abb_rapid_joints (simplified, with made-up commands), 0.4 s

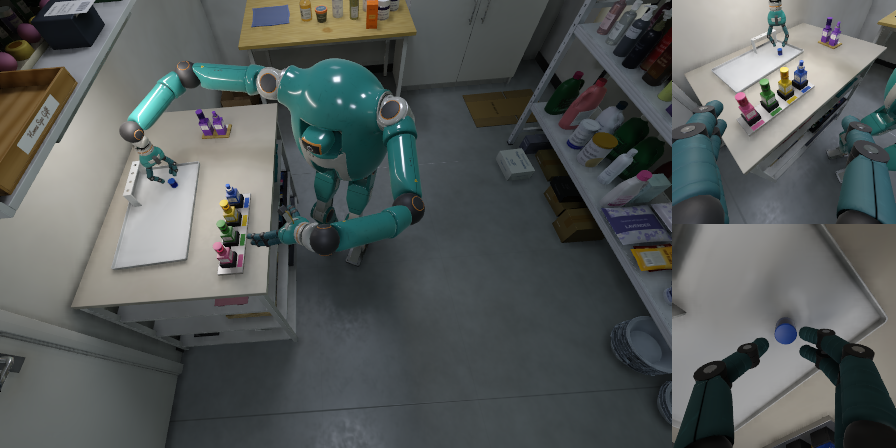R joints 54 92 -48 78 97 -82 -169, 436 -571 917, 0 0 -100, -98 18 0, 33, tips 0 -26 146, 12 25 147, -12 25 147. L joints 77 47 -32 76 -59 83 -153, 528 54 1109, -15 -85 -50, -97 23 -10, 126, tips 0 75 145, 12 -74 147, -12 -74 147. Torso joints 466. Base. Camera 853 464 1874, -45 -27 -85, -44 89 -5
T_ROB_R: MoveAbsJ [53.6,92.3,-48.2,78.3,97.3,-81.8,-168.9], v10, fine, tool0;
T_ROB_R: g_MoveTo 33.5;
T_ROB_R: Set_thumb [0.0,-25.7,145.9];
T_ROB_R: Set_index [11.5,24.6,146.9];
T_ROB_R: Set_middle [-11.5,25.2,146.9];
T_ROB_L: MoveAbsJ [76.7,46.8,-32.2,76.4,-58.9,82.5,-153.2], v10, fine, tool0;
T_ROB_L: g_MoveTo 126.1;
T_ROB_L: Set_thumb [0.0,75.0,145.4];
T_ROB_L: Set_index [11.5,-74.0,146.6];
T_ROB_L: Set_middle [-11.5,-74.0,146.6];
Set_torso [466.1];
Set_base [0.0,0.0,0.0];

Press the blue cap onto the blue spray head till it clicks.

T_ROB_R: MoveAbsJ [52.9,92.5,-48.2,78.8,97.3,-80.7,-168.7], v10, fine, tool0;
T_ROB_R: g_MoveTo 33.4;
T_ROB_R: Set_thumb [0.0,-25.8,145.9];
T_ROB_R: Set_index [11.5,24.7,146.8];
T_ROB_R: Set_middle [-11.5,25.3,146.8];
T_ROB_L: Set_thumb [0.0,74.3,146.3];
